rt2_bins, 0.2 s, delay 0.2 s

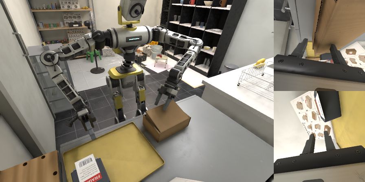R 504 -412 916, 99 7 -12, -13 9 -99, 27. L 469 -2 909, 21 -54 -81, 97 4 22, 66. Base. Camera 949 -432 1451, -72 40 -57, 47 88 2

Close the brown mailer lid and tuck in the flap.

0 133 116 122 126 128 128 192 128 128 121 127 132 128 102 128 128 128
